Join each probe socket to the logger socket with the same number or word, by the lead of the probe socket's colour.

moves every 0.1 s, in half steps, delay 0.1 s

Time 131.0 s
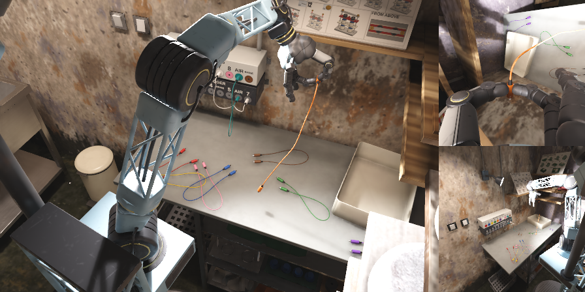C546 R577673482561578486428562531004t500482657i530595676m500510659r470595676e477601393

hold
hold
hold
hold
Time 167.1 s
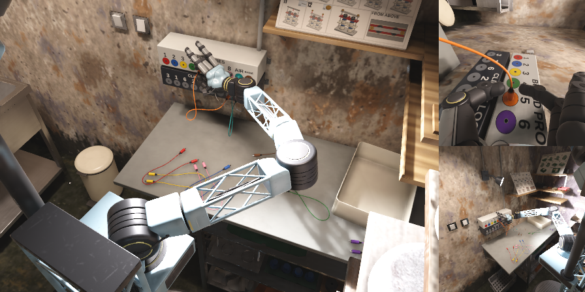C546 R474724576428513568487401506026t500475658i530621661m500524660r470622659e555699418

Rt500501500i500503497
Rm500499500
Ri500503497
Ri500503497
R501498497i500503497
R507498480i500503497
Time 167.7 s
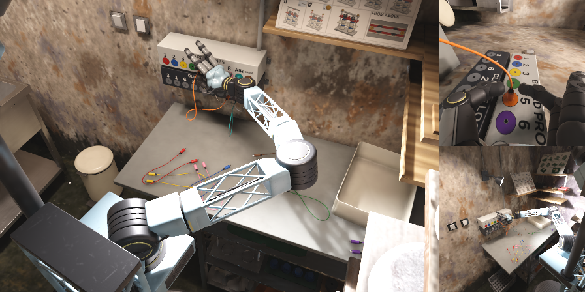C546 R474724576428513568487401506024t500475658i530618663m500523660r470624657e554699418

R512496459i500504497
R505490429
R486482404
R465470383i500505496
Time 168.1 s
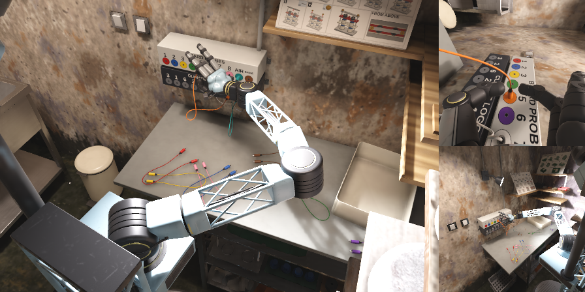C546 R475723565428513568487401506024t500475658i530619662m500522660r470624657e557698410

R457462377497500499500i500505496
R478474405491506493500i500504496
R507490446484512487500e480400439
R524500469481516484500i500503497e468386457
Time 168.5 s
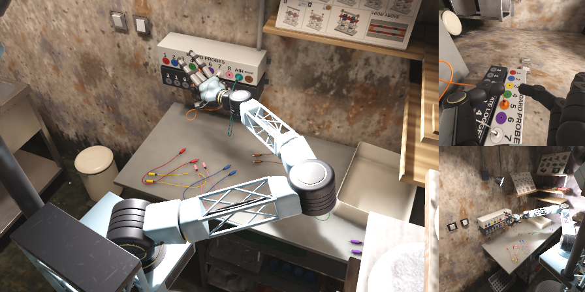C546 R470717544432518571484402511024t500475658i530622659m500522660r470624657e558689390

R528502472479518485500i500503497e457378461
R525502471478518483500e448376466
R527502475479518485500e440378474
R525502477480520486500e436382478
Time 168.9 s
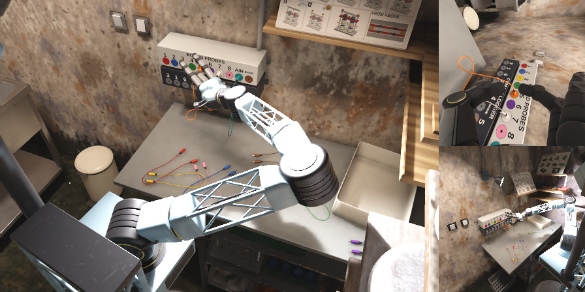C546 R476718538444536575476407527024t500475658i530621660m500522660r470624657e551665381

R527502476480522488500i500503497e428386481
R523502476480522488500e420388488
R526504479480522488500e414392493
R524506478481524490500i500503497e409398497
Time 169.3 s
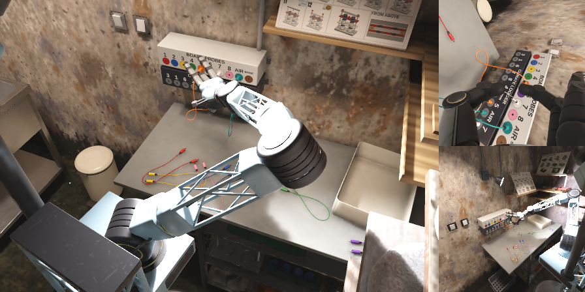C546 R482720533459551576474414544024t500475658i530620661m500522660r470624657e536642377

R525506477482528492500e403404499
R525508475482528492500i500503497
R525510477483528494500i500503497
R527510476483530494500i500506494
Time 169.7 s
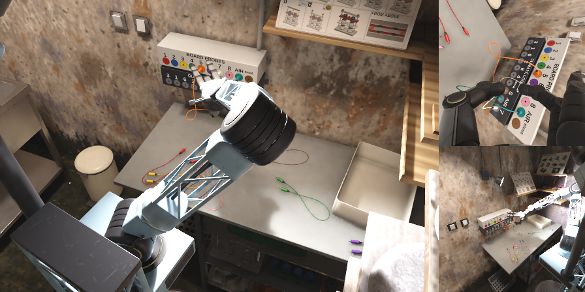C546 R488722528477562575480422559024t500475658i530618663m500522660r470624657e517622376

R527510476483534496500
R527510475484536498500e381432529
R525512477484534498500e385444534
R522512481487528499500e401458532
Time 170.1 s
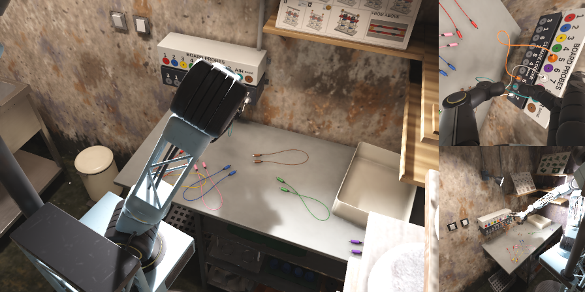C546 R494724523496571570495429571024t500475658i530619662m500522660r470624657e494607381

R516508487491522499500e423472528
R513506489493518498500e440478523
R513504489494516500500e446482521
R512506491494516500500e447484523
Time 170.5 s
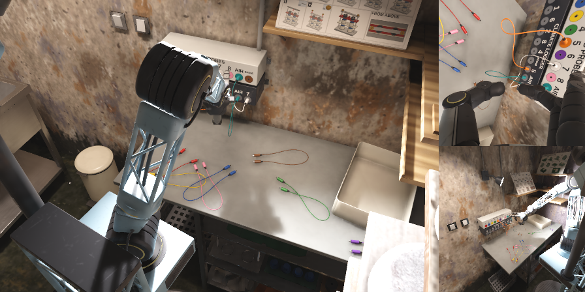C546 R498726520506575566506434575024t500475658i530619662m500522660r470624657e478601386

R512506491494516500500e447488523
R512506491494516500500e449488522
R513506489494516500500e451490523
R511504489494518500500e455492522
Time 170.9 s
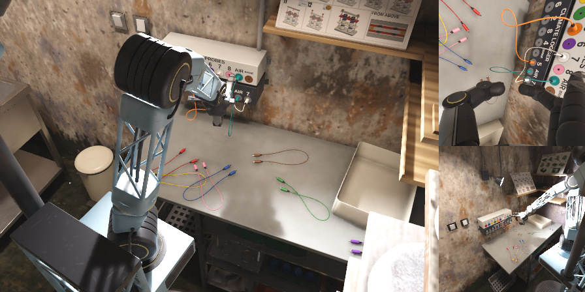C546 R501728518513578561515437576024t500475658i530619662m500522660r470624657e468598391

R511506489494516500500e460494520
R512504491494516500500e464496518
R512506491494516502500e471496518
R512506491496516501500
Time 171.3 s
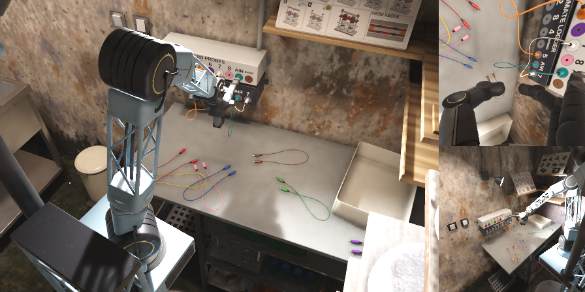C546 R503729516519581556525441577024t500475658i530619662m500522660r470624657e461597395

R512504491496516501500
R511504489496514501500
R512506491494514502500
R513508490494516502500
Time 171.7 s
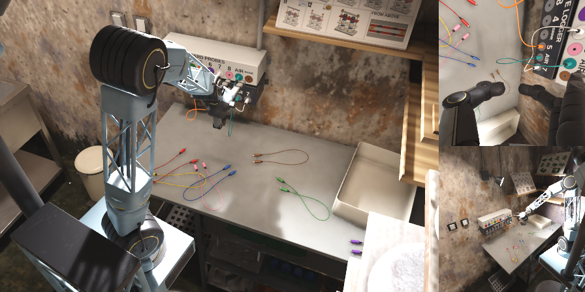C546 R506730514524582552534443575024t500475658i530619662m500522660r470624657e456596398

R512506491494516502500
R516508487495524504500e498502511
R523514482494534507500
R531518481492540507500
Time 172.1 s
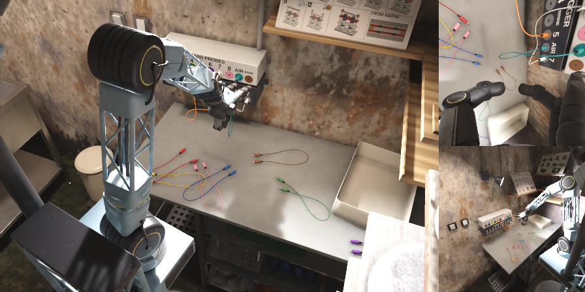C546 R509732511528585544547447571024t500475658i530619662m500522660r470624657e455596400

R531522481491544510500
R538530477491556514500
R547538473492568518500
R551544478495572519500
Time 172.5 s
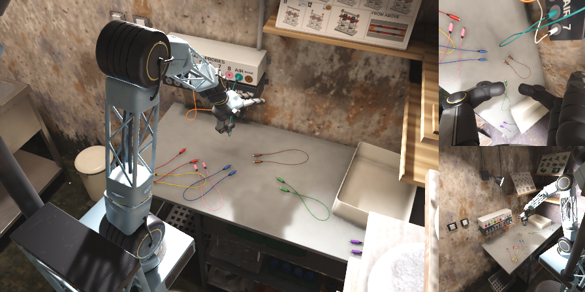C546 R516738506533590528574457551024t500475658i530619662m500522660r470624657e457598407

R548546481496574519500
R548550486496574519500
R549552494499572520500
R549556505501572519500
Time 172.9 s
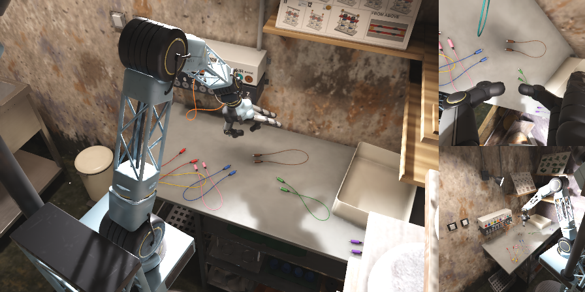C546 R527748502530595508595470505024t500475658i530619662m500522660r470624657e464603419

R547558512502572516500
R541562523501572514500
R536564533503572514500
R537566539504574516500
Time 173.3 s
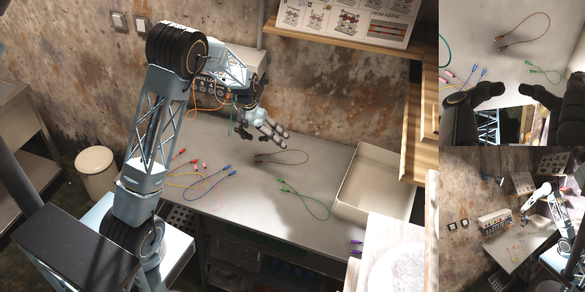C546 R536761505518598495587482455024t500475658i530619662m500522660r470624657e475613434

R535566546504574516500
R532562554502572516500
R520556563504570516500e549572558
R508552570506570515500e542570552
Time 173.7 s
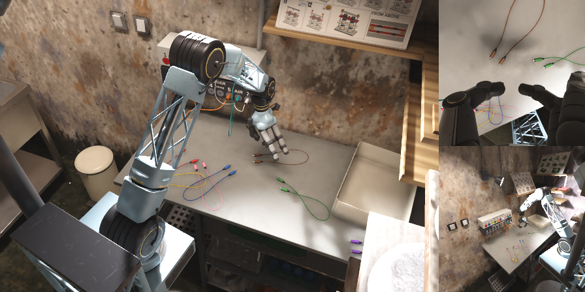C546 R542774515503600491553491416024t500475658i530619662m500522660r470624657e485628450

R497550570505562513500e530564549
R486548557504542509500
R479544540504522505500
R478538521
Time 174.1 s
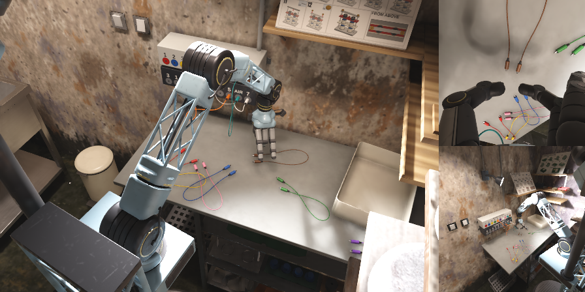C546 R541785528492599494517495402024t500475658i530619662m500522660r470624657e492641460

R480532510
R486518503
hold
R502498499
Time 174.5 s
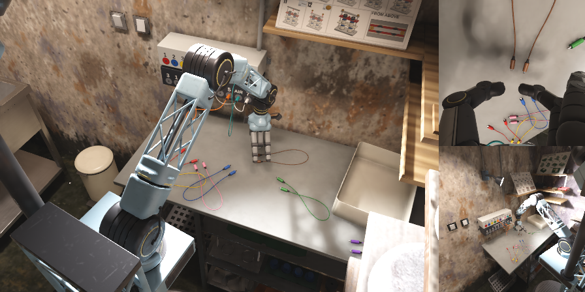C546 R537790531491600495516496401024t500475658i530619662m500522660r470624657e492645464

hold
R507504502499502498500
R525516499500506494500
R544534498503510490500
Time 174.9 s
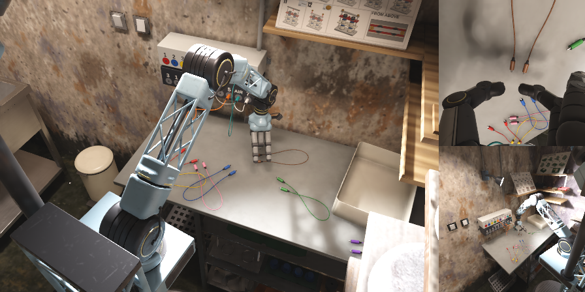C546 R539791531492600495515496401024t500475658i530619662m500522660r470624657e492645464

R554554496502514489500
R549568498502512489500
R528578500502508493500
R504576500
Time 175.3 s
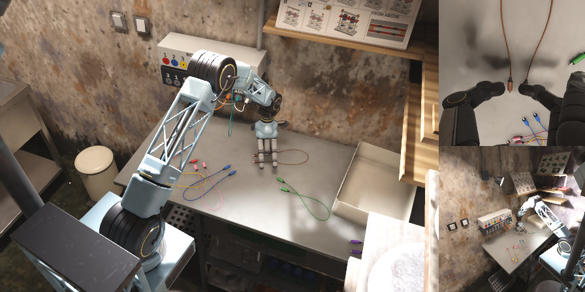C546 R549802530499600497506497400024t500475658i530619662m500522660r470624657e494652468

R484552498
R471524498501500497500e492502507
R471506498
R478502498
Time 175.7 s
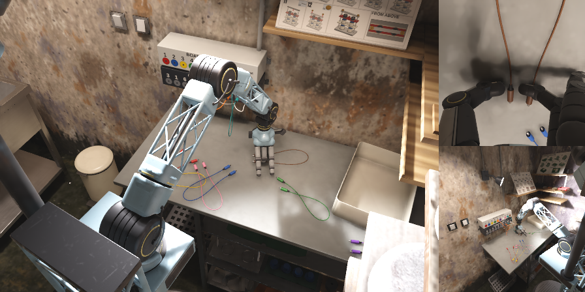C546 R545812530500600497505497400024t500475658i530619662m500522660r470624657e495658472

R489504500
R496506501
R500504500
hold
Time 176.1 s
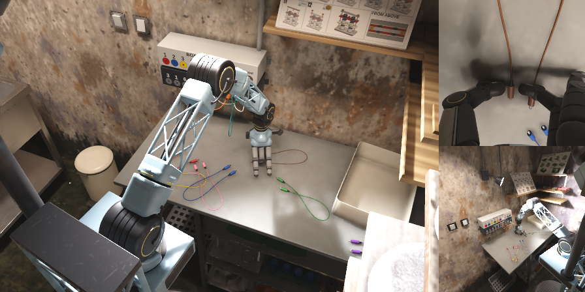C546 R543812530500600497506497400024t500475658i530619662m500522660r470624657e493657472

Rt500502500m500498500
Rt500505500m500495500
hold
Rm500495500
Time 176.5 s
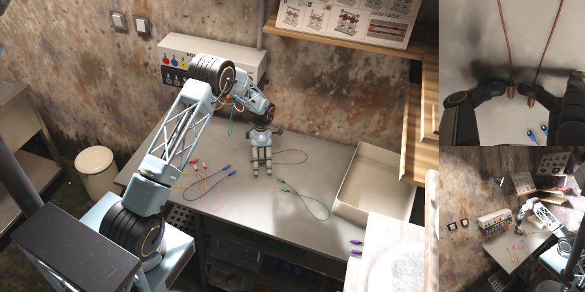C546 R543812530500600497506497400019t500478657i530619662m500519660r470624657e493657472

Rt500503500m500495500
Rt500503500m500495500
Rt500503500m500495500
Rt500504500m500495500
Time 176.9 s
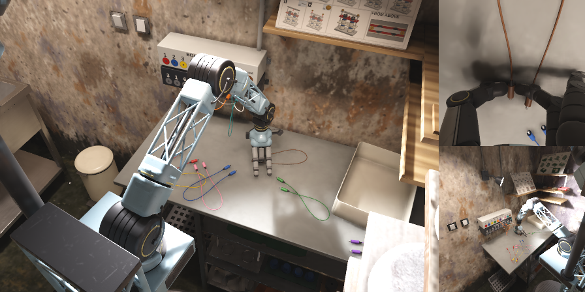C546 R543812530500600497506497400010t500481658i530619662m500514660r470624657e493657472

Rt500503498i500505496m500493496r500499502
Rt500510494i500502498m500483489r500497503
Rt500516489i500497502m500474480r500493506
Rt500516489i500493505m500474481r500493506
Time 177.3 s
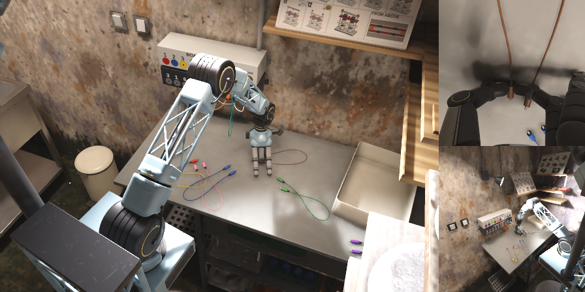C546 R543812530500600497506497400006t500483657i530619662m500512659r470623658e493657472

Rt500517490i500493505m500473483r500492506
Ri500495504r500492506
Ri500495504r500492506
Rm500474482r500492505
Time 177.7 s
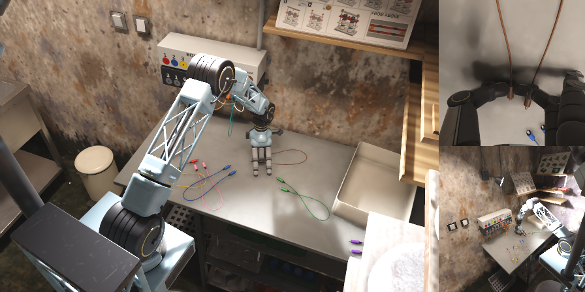C546 R543812529501600496505496400004t500483657i530613667m500511659r470614665e493657472

Rr500492505
R501500502
R499492503i500495503r500492505
R501478502
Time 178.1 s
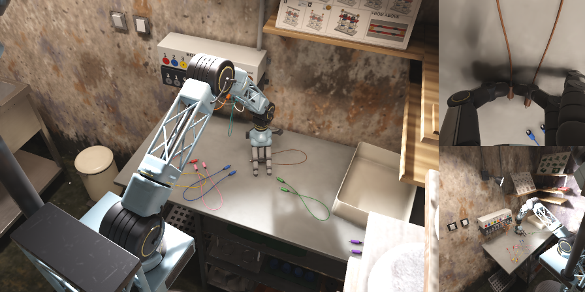C546 R543812530501600496505496400004t500483657i530612667m500511659r470611667e493657473

R500458500i500497502m500474482r500492505
R502436489t500514492i500494504m500479486r500492505
R500412461t500510494i500492505m500484490r500491504
R501394435500498500500t500507497i500495503m500488494r500491504
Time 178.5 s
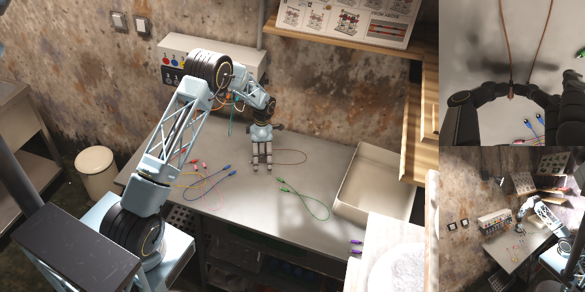C546 R543802528501600497505497400005t500483657i530606671m500511659r470601674e491651469

R503388419500490500500t500508496i500499500e486404420
R503392415498478501500t500510495m500484491r500497501
R504396417498456501500t500512493i500500499m500481488
R501400425498436501500t500514492i500498501m500478486
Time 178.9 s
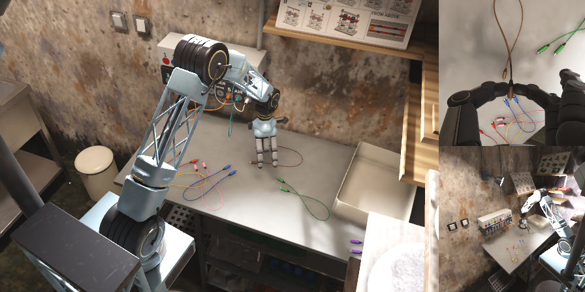C546 R544779512501600498517497401005t500483657i530603673m500512660r470594676e488632454

R503406437498426501500t500515490i500496502m500476483r500501500
R504416449498424501500t500517489i500495502m500474481
R504426462496422501500i500497501m500473481
R503432469498422501500t500518489i500497501m500472481
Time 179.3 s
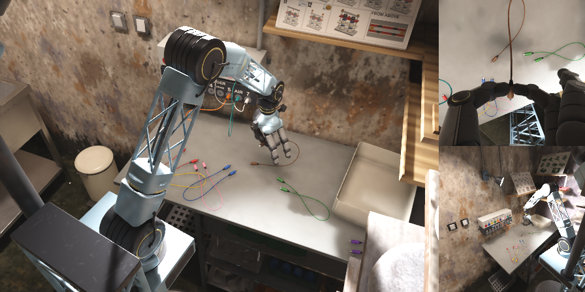C546 R544760500503600499564497424004t500484657i530598675m500511659r470594676e485618435

R501438474498424501500i500497501e498472441
R499444477498424501500e500476444
R498450479498424501500e498480451
R497454482498424501500e498482456
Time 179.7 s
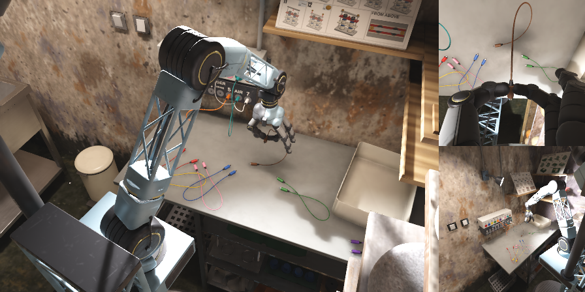C546 R544748495503600499595497470004t500484657i530595676m500511659r470594676e484611422

R495456481499424503500
R495460481498424505500
R495462483496426506500
R494464485494426507500
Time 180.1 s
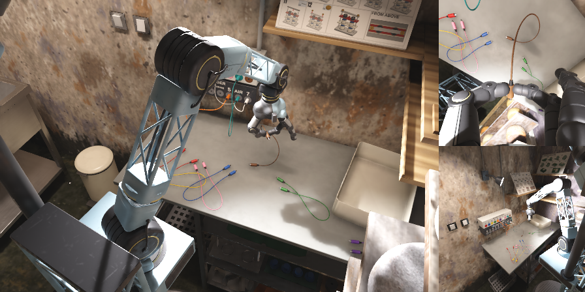C546 R543739491501600500597499525004t500484657i530595676m500511659r470594676e483608413

R492466486492424507500
R494468485492424507500
R494470485490426506500
R495472487487426505500
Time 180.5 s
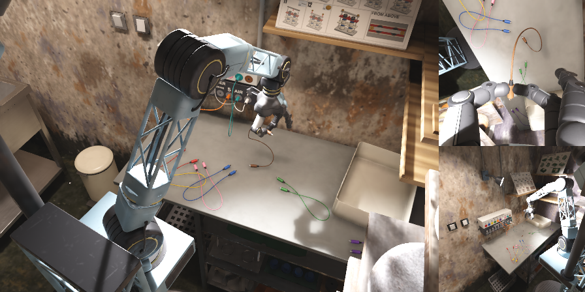C546 R542732487498600495570505572004t500484657i530595676m500511659r470594676e484606409

R492474490486424503500
R492478490486424503500e506502493
R493482488486426501500
R494460490487436499500
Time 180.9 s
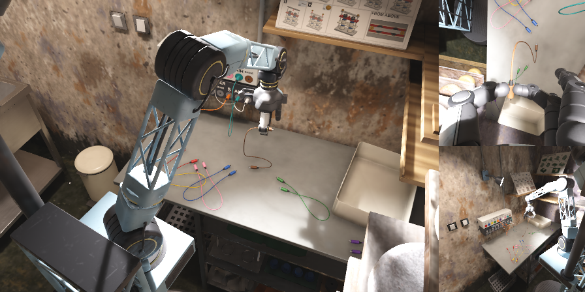C546 R540727485501599485522514597004t500484657i530595676m500511659r470594676e484606407

R496388495491462499500
R495312498
R497268497
R497266499
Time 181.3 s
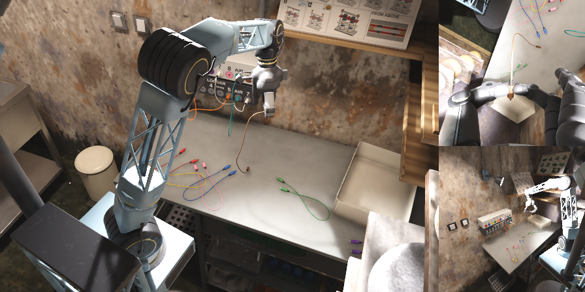C546 R540699484506598482498519598004t500484657i530595676m500511659r470594676e477602403

R498340501
R500434500
hold
Rt500517490m500473482
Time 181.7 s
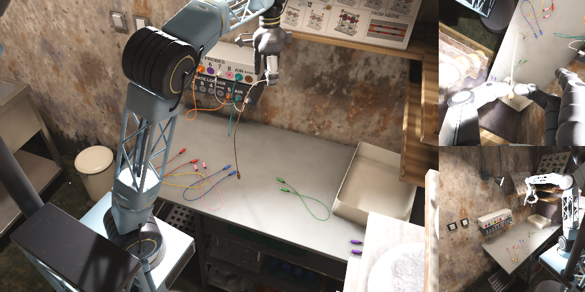C546 R540672484506598482498519598004t500484657i530595676m500511660r470594676e470600401

Rt500514492i500497502m500478486r500497501
Rt500511495i500493503m500482490r500494502
Rt500508496i500496502m500486493r500496502
Ri500499500m500486492r500499500
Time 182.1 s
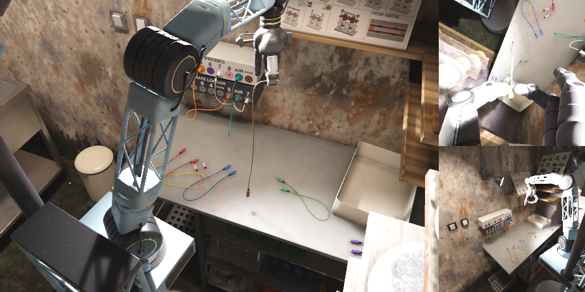C546 R540673484506598481499519598005t500483658i530591678m500511660r470591678e471600401

Rt500509495i500503499r500503499
hold
hold
Ri500502499r500502499
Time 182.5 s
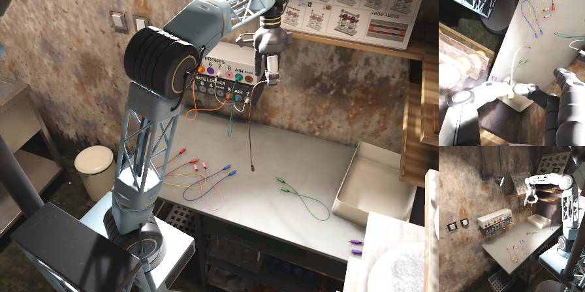C546 R540673484506598481499519598005t500483658i530593677m500511660r470593677e471600401

hold
hold
hold
hold
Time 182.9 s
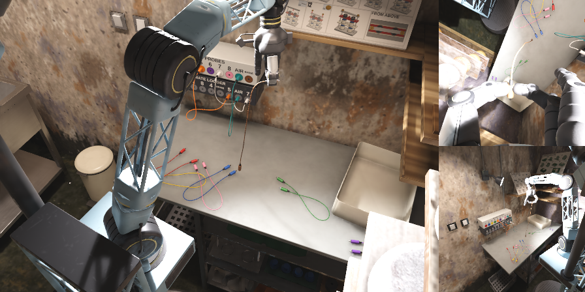C546 R540673484506598481499519598005t500483658i530594677m500511660r470594676e471600401

hold
hold
hold
hold
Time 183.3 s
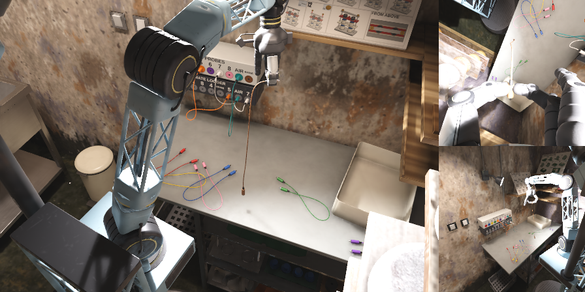C546 R540673484506598481499519598005t500483658i530594677m500511660r470594676e471600401

hold
hold
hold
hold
